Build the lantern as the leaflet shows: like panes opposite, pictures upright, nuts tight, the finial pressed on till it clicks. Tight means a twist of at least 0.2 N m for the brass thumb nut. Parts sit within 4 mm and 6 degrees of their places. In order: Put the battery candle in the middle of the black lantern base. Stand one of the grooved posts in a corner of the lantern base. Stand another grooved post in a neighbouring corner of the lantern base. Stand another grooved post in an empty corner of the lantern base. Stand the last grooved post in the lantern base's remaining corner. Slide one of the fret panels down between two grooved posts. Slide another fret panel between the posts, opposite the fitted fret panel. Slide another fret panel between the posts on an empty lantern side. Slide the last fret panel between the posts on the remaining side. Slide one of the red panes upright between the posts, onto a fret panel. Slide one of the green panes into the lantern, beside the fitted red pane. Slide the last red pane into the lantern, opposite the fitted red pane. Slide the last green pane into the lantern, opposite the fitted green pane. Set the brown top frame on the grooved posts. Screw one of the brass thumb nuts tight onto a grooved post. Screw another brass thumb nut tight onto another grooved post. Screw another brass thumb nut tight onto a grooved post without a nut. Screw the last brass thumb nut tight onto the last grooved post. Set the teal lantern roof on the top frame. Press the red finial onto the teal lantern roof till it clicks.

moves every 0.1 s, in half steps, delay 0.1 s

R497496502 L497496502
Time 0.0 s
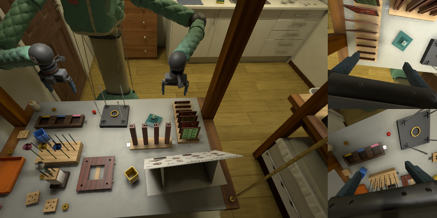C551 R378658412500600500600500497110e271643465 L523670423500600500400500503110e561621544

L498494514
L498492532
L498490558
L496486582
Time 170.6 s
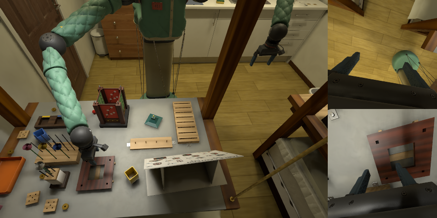C551 R421716347500600500507500400066e368618454 L665663487500600500401500487110e693549597

R498544501
R497542502
R498534504
R498516501
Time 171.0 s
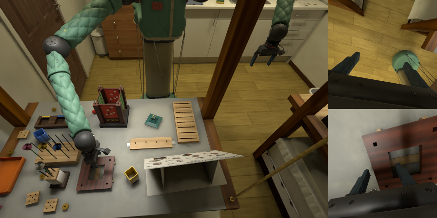C551 R421725346500600500507500400066e371621453 L665663487500600500401500487110e693549597

hold
hold
hold
R500498503499500498464
hold
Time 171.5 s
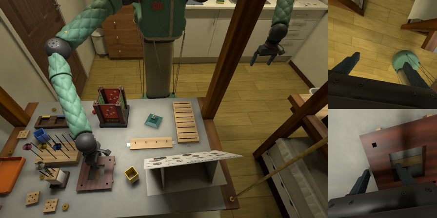C551 R421727346500600500507500400066e372622453 L665663487500600500401500487110e693549597

R497498502
hold
hold
hold
R498472501
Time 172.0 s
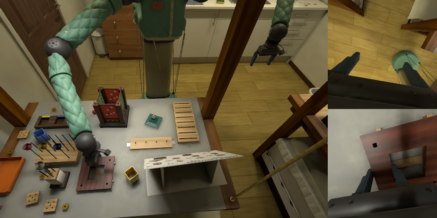C551 R421727346500600500507500400047e372622453 L665663487500600500401500487110e693549597

R498444504
R499412506
R498396514
R500388533500500500500
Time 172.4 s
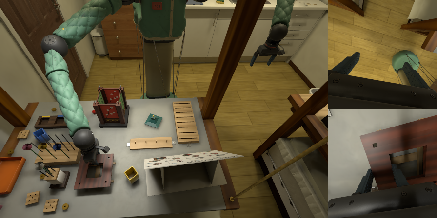C551 R421715347500600499507499400047e366614455 L665663487500600500401500487110e693549597

R502394554
R503406569
R506412575e455458530
R507416579502502499500
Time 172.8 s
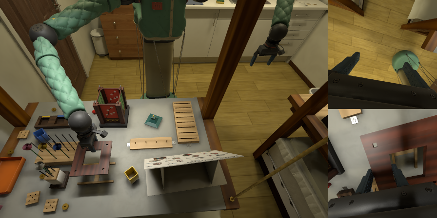C551 R422694358500600499507499400047e353605463 L665663487500600500401500487110e693549597

R506416585
R506420585
R506418587
R507426589500502500500
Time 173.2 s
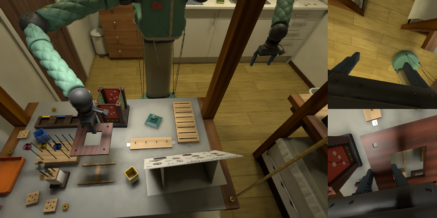C551 R424677376500600499507499400047e342597473 L665663487500600500401500487110e693549597

R507436596
R508452603502502499500e467480542
R509470611502502499500
R510486615
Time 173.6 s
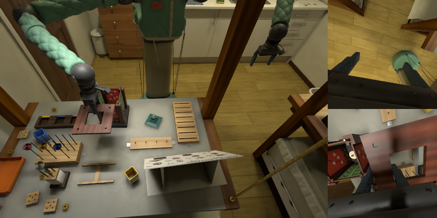C551 R425665396500600499505499400047e333593484 L665663487500600500401500487110e693549597

R508494616
R508500616502502499500
R509502618
R510508612502502499500e478496540
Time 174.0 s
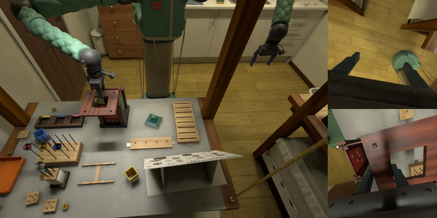C551 R427664420500600499504499400047e325593496 L665663487500600500401500487110e693550597

R508514606500502500500
R507524579
R504530550
R500522523
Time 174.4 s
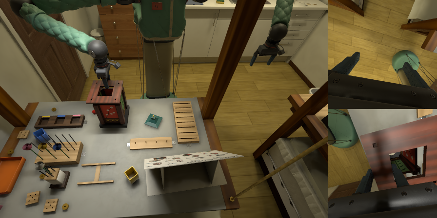C551 R429668439500600499503500400047e322593503 L665662487500600500401500487110e693550597

R498506507
hold
hold
R500500503500502500500
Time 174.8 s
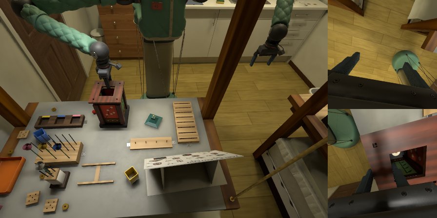C551 R429671440500600500503500400047e322594503 L665663487500600500401500487110e693550596

R502500503
R501502502
hold
R498502501
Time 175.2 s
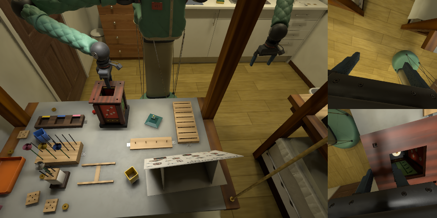C551 R430671440500600500502500400047e322594503 L665663487500600500401500487110e693550597

R498504501
R497508502
R497508502
hold
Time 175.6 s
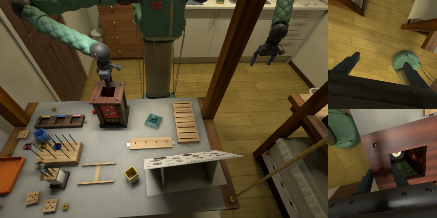C551 R430673440500600500502500400047e322595503 L665663487500600500401500487110e693550597

R498500501
R498498501
hold
R498498501
R498504501
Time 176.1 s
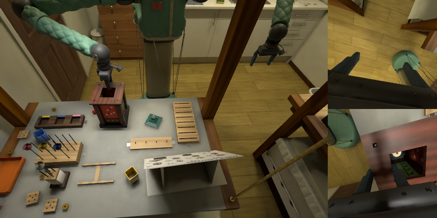C551 R430674440500600500502500400047e322595502 L665663487500600500401500487110e693550597

R498512501
R497518502
R497518502
hold
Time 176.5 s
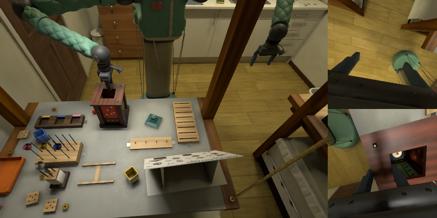C551 R429677440500600500502500400047e322596502 L665663487500600500401500487110e693550597

R498500501
hold
hold
R498498501500500500520
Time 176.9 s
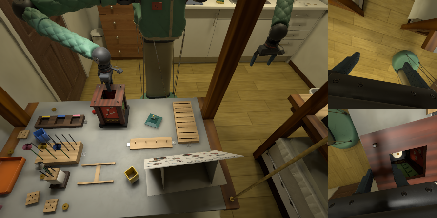C551 R430678440500600500502500400047e322596502 L665663487500600500401500487110e693550597

hold
hold
hold
hold
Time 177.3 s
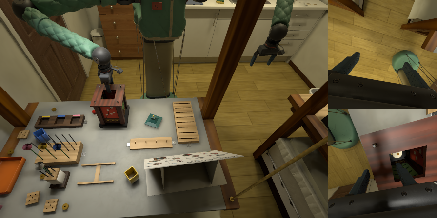C551 R430678440500600500502500400067e323596502 L665663487500600500401500487110e693550597

hold
R497474502500500500496
R490448503500498500500
R460436501500492500500
R426444500500484500500
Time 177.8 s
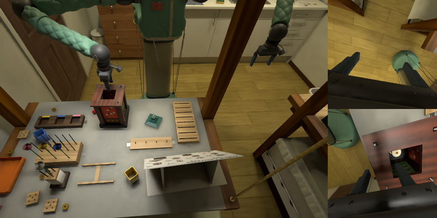C551 R428671440500600500503500400063e320593506 L665663487500600500401500487110e693550596

R400462500499478498500e468472579
R388484500500476500500
R384502498500476500500
R386514498500474500500
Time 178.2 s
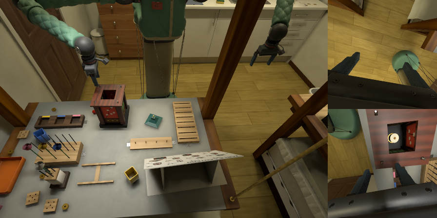C551 R407665440500600500519500402063e313589525 L665662487500600500401500487110e693550596

R388526497500474500500
R393538498500476500500
R393548498498478501500
R399552498498478501500
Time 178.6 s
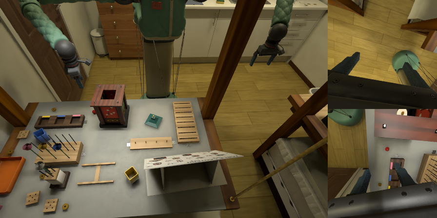C551 R384672438501600500537500407063e310588539 L665663487500600500401500487110e693551596

R400554500501478502500
R398556500501478502500
R400552500498478501500
R399552498498478501500
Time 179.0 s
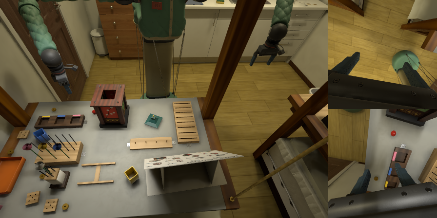C551 R363684437500600501551500414063e309587545 L665662487500600500401500487110e693551596

R399554498498478501500
R400554500500478500500
R400556500500478500500
R405562499498478501500
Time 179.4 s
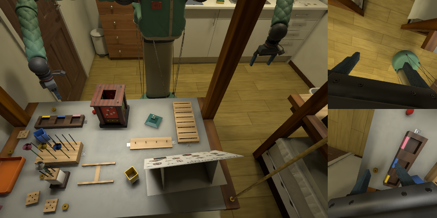C551 R341695437501600501565500424063e309587546 L665662487500600500401500487110e693551596

R415572499498480501500
R432578501498484501500
R457570501498490501500
R483554501
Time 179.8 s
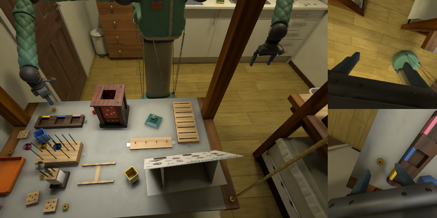C551 R325711436500600500574500433063e310589541 L665662487500600500401500487110e693551596

R497530502
R501506502
hold
R501494502500500500500
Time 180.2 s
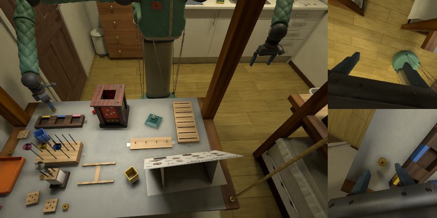C551 R323717436500600500575500434063e310590539 L665662487500600500401500487110e693550596

R501496502
R501500502500500500484
R502512503
R505526503
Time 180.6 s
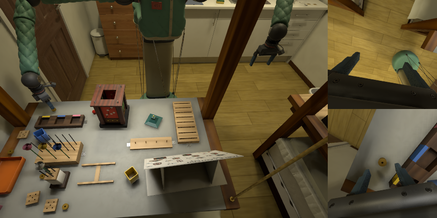C551 R323718436500600500575500434063e310591539 L665662487500600500401500487110e693551596

R504536502
R502542503
R501538502
R501532504
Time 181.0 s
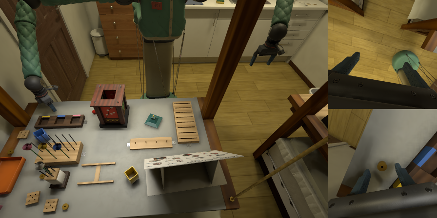C551 R324726436500600500575500434049e311593534 L665662487500600500401500487110e693551596

R500516503
hold
hold
hold
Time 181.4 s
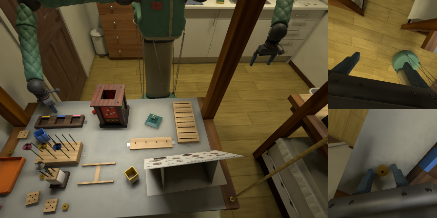C551 R324730436500600500575500434047e311594533 L665662487500600500401500487110e693550596

hold
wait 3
R504496502
R506496501
hold
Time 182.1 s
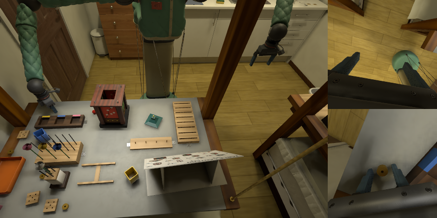C551 R324730436500600500575500434047e312594533 L665662487500600500401500487110e693550596

R501496502
hold
R501496502500500500464
hold
hold
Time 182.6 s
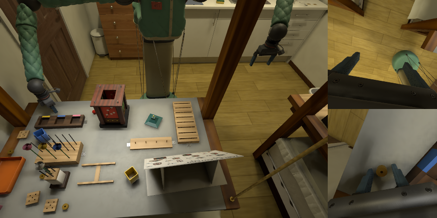C551 R324730436500600500575500434028e312594533 L665662487500600500401500487110e693550596

hold
hold
hold
R500472503
R500442503
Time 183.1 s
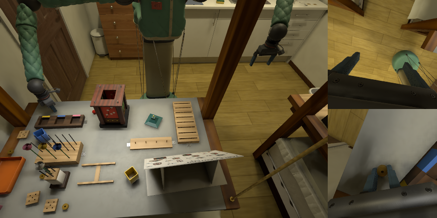C551 R324728436500600500575500434024e311594534 L665662487500600500401500487110e693550596

R501412502500498500500
R510394503500496500500
R532392505500488500500
R558402502500478500500
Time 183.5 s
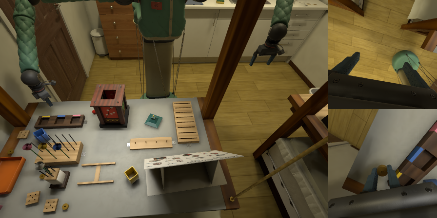C551 R327708436500600500577500437024e309587543 L665662487500600500401500487110e693550596

R581416502501468502500
R594430502502462499500
R601436504502460499500
R599440506500460500500
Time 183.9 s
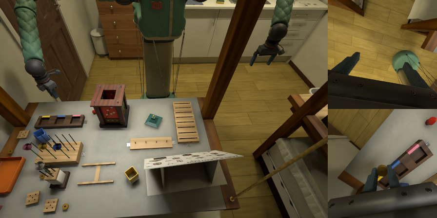C551 R346693437500600500591500459024e309585546 L665663487500600500401500487110e694551596

R599440506500460500500
R602440506500458500500
R603440505500458500500
R602440503502460499500
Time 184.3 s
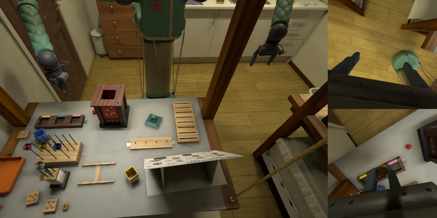C551 R367680438499600499599501488024e309586543 L665662487500600500401500487110e693551596

R601442504502460499500
R603442505502458499500
R602446506499458498500
R605452506499458498500
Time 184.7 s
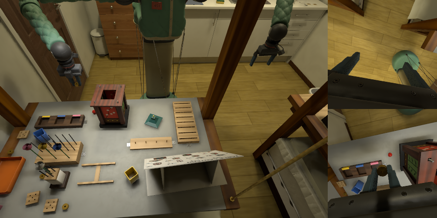C551 R388669439500600500598500518024e311588535 L665663487500600500401500487110e693551596

R609464505500456500500e516518424
R606478505502458499500e523518413
R588488504502464499500
R562496504500474500500
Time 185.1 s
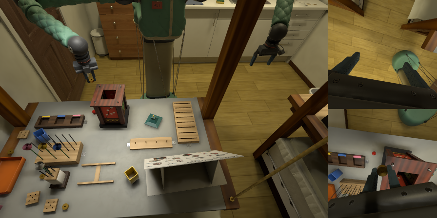C551 R410664440500600500589500546024e315591521 L665663487500600500401500487110e693551596

R534496504500486500500
hold
hold
R497498502499500498500
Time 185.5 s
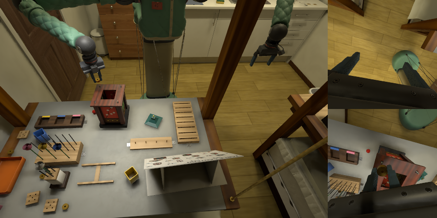C551 R414664440500600500586500552024e316592518 L665663487500600500401500487110e693550596

hold
hold
hold
hold
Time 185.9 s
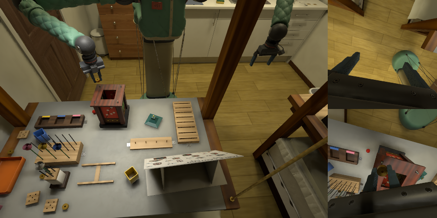C551 R414664440500600500585500552024e316592518 L665663487500600500401500487110e693550596

hold
R495498504
hold
hold
hold
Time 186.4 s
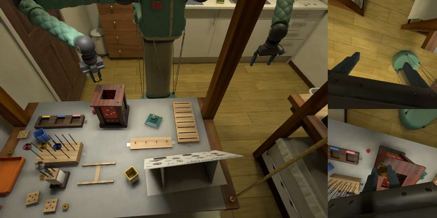C551 R414664440500600500585500552024e316592518 L665663487500600500401500487110e693550596

R500512500
R500526500
R498530501
R498528501
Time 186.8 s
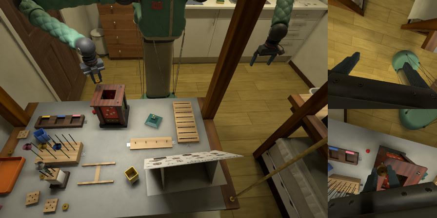C551 R414668440500600500585500552024e316593517 L665663487500600500401500487110e693550596

R500520503
R500512503
R500510503
R498510501
